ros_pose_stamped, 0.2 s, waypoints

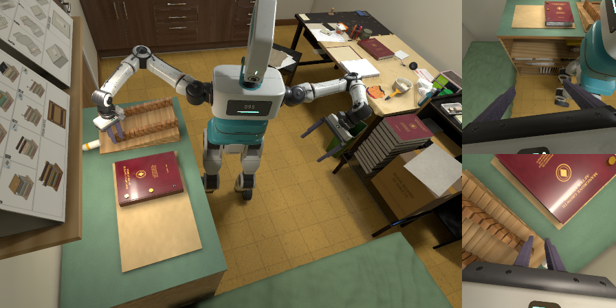R 153 -623 124, 1 0 -100, 76 -65 1, 30. L 307 293 258, 13 -58 -80, -93 -35 10, 128. Base. Camera 986 -248 1151, -58 14 -80, 8 99 12
right_pose: {position: {x: 0.1530, y: -0.6225, z: 0.1238}, orientation: {x: 0.910, y: 0.415, z: 0.004, w: 0.001}}
right_gripper: {position: 0.0303}
left_pose: {position: {x: 0.3068, y: 0.2927, z: 0.2585}, orientation: {x: 0.789, y: -0.528, z: 0.229, w: 0.214}}
left_gripper: {position: 0.1280}
base: {forward: 0.0000, left: 0.0000, turn_left: 0.000}

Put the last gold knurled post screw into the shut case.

right_pose: {position: {x: 0.1077, y: -0.6523, z: 0.1172}, orientation: {x: 0.836, y: 0.548, z: 0.000, w: 0.002}}
left_pose: {position: {x: 0.3067, y: 0.2926, z: 0.2584}, orientation: {x: 0.789, y: -0.528, z: 0.229, w: 0.214}}
